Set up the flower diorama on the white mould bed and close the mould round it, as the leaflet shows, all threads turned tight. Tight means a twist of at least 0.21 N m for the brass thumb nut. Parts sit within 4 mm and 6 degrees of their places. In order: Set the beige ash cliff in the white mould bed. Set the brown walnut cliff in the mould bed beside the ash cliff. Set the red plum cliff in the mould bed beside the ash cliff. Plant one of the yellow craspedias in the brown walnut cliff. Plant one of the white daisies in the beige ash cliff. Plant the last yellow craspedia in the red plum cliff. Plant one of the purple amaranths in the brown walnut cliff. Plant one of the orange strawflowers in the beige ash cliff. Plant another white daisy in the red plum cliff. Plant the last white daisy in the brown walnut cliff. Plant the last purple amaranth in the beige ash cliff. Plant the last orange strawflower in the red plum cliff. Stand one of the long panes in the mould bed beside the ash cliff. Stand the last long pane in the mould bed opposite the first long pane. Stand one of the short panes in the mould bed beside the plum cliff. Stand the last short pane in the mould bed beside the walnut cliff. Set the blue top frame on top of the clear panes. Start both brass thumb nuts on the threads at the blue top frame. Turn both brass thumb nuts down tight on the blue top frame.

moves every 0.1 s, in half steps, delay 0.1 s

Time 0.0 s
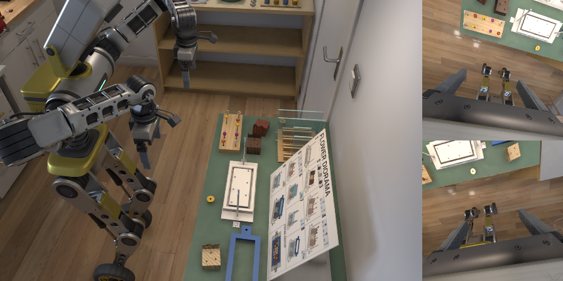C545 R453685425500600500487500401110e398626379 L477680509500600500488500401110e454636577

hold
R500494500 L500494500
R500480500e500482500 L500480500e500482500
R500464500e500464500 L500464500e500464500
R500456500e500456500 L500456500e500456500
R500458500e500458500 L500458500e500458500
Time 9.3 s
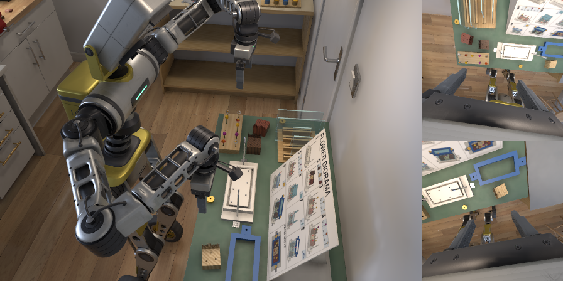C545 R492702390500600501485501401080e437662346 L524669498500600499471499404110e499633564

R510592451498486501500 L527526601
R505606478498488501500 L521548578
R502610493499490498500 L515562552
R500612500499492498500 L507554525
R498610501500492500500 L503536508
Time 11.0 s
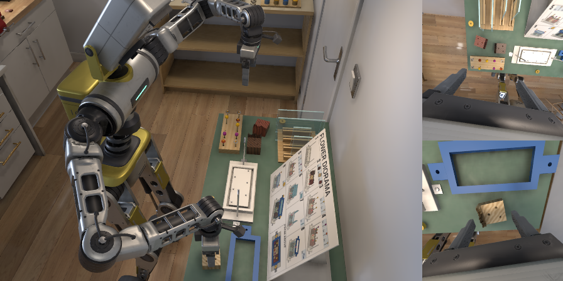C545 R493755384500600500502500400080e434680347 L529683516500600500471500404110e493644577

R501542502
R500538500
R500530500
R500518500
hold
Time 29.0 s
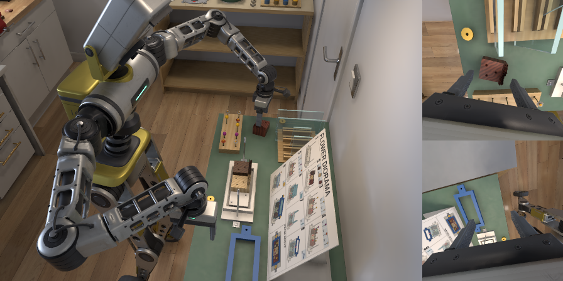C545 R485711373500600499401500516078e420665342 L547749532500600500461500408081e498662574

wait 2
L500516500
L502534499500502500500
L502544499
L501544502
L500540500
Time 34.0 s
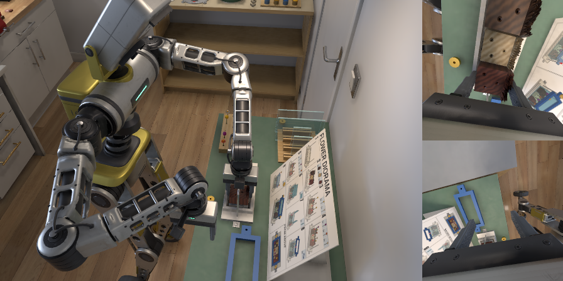C545 R485711373500600499401500516078e420665342 L518752436500600500599500484066e516666501

L501512504
L501512502
L500510500
L500510500
hold
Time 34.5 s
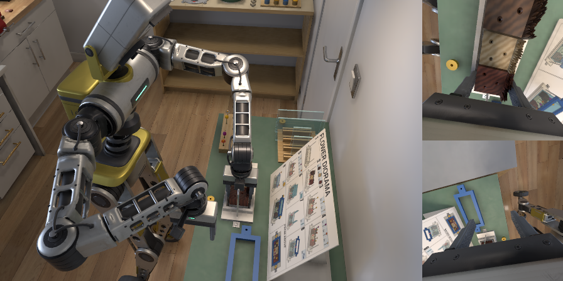C545 R484711373500600499401500516078e420665342 L518755437500600500599500484066e516668501

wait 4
L500500500
hold
hold
hold
L500500500500500500512
hold
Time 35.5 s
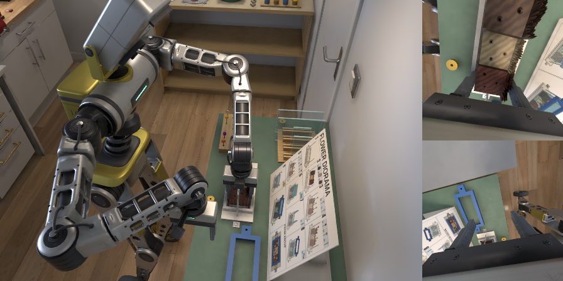C545 R484711373500600499401500516078e420665342 L518755437500600500599500484077e516668501

hold
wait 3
L500480500
L500456500502500499500
L498432501
L496420511
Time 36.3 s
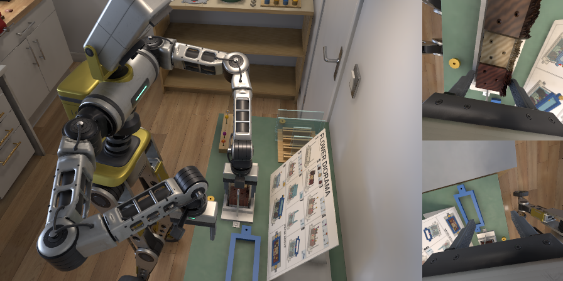C545 R485711373500600499401500516078e420665342 L518748437500600500599500484078e517663503

L486434550
L475460594500500500474
L470482616
L468496620501500502460
L468502620e491482611
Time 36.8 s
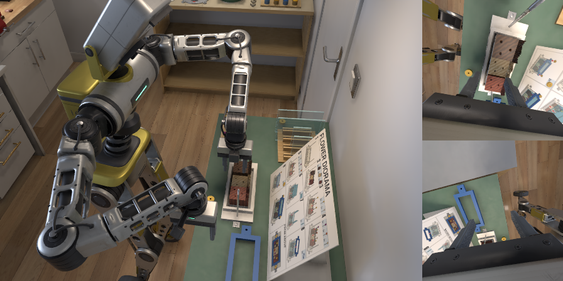C545 R485711373500600499401500516078e420665342 L513736457501600500599499484037e519653526

L473502624e481484615
L487500625e469490619
L501502624e457496626
L517502622
L529502620e430522622
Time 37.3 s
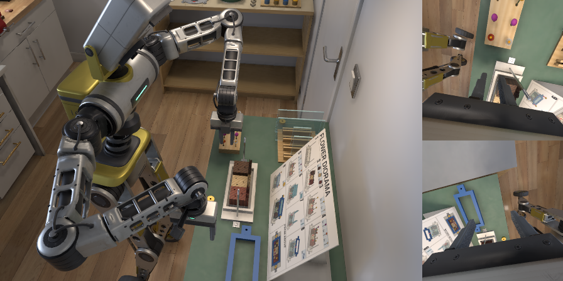C545 R485711373500600499401500516078e420665342 L509736490500600500599500484026e509651559

L539504620e420534612
L541508616e418536596
L539524604e431534567
L533540584e451522544
L520544551e480514516
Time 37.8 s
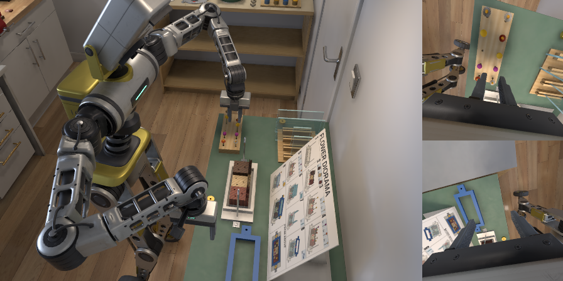C545 R484711373500600499401500516078e420665342 L519739520500600500599500484026e489659582

L509538521
L502522506
hold
L500500500
hold
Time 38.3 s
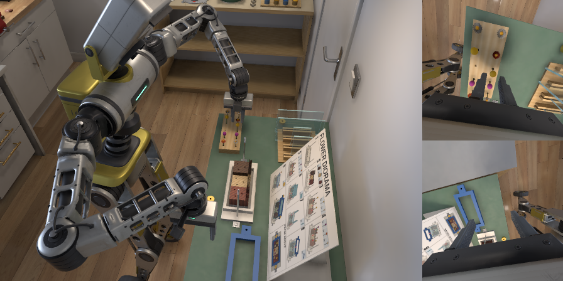C545 R484711373500600499401500516078e420665342 L521746525500600501599500484026e489660582

hold
L502514499498498501500
Re500498500 L502530499e505514496
L500534500
L500528500
L502516499
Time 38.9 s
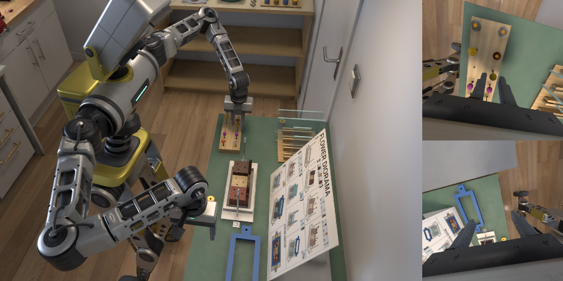C545 R485711373500600499401500516078e420665342 L521751525500600500599500485026e491663580

L500506500
hold
L500500500500500500486
L500500500
hold
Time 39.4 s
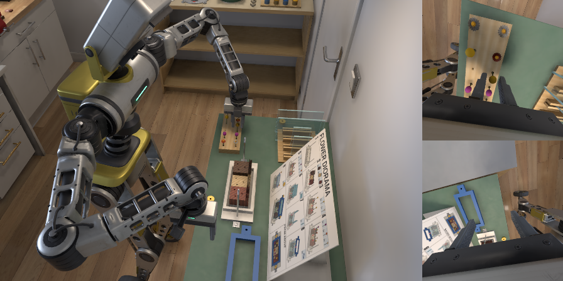C545 R484711373500600499401500516078e420665342 L521753525500600500599500485014e491663580

L500500500500500500497
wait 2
L500478500
L499454498
L495432491
L491420479
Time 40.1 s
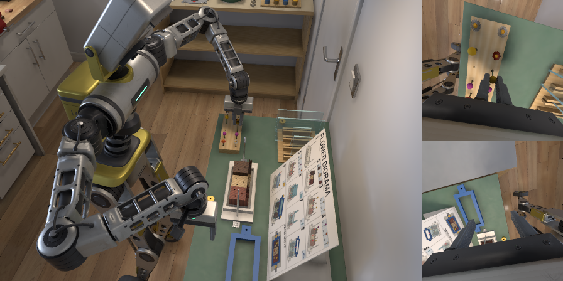C545 R484711373500600499401500516078e420665342 L521746524500600500599500485014e489661582

L481426447500500500500
L469446415
L461470396e572478433
L460490389
L465500385
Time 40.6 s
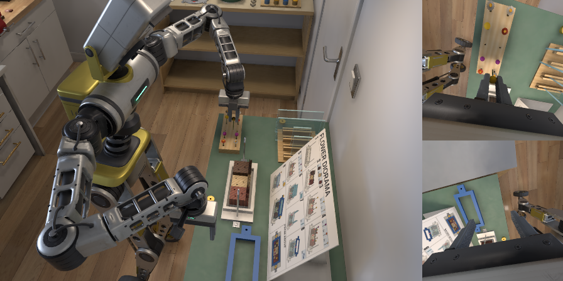C545 R485711373500600499401500516078e420665342 L514731505500600500599500485014e502656570

L476502383
L506500385
L537500392e545496396
L558498408
L565500428
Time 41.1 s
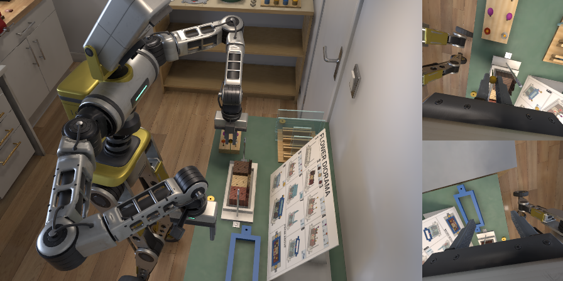C545 R485711373500600499401500516078e420665342 L515732474500600500599500485014e516656541

L554504452
L536506471
R500500500 L518504488
hold
hold
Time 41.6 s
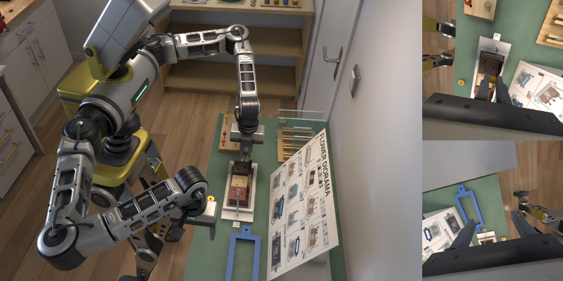C545 R485711373500600499401500516078e420665342 L525732464499600500599501485014e518658533

hold
hold
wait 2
L501510502
L501518502
L498520501
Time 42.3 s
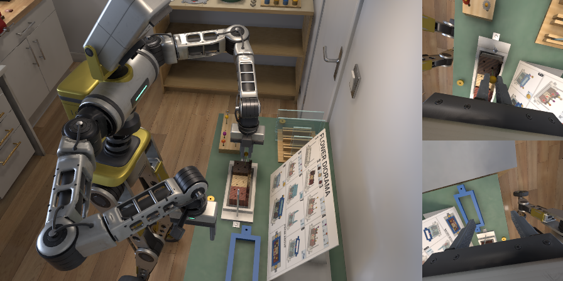C545 R485711373500600499401500516078e420665342 L525734465500600500599500485014e518659533

L500516500
L500516500
L500516500
L500518500
L500518500
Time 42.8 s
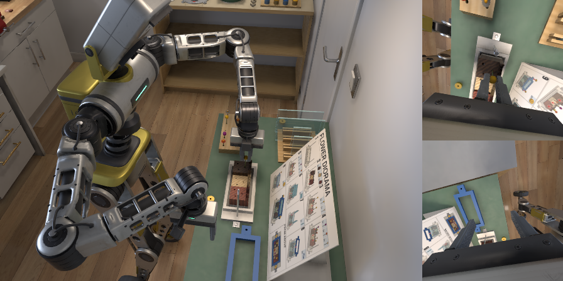C545 R485711373500600499401500516078e420665342 L525739465500600500599500485014e518661533

L500512500
hold
hold
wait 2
L500502500500500500507
hold
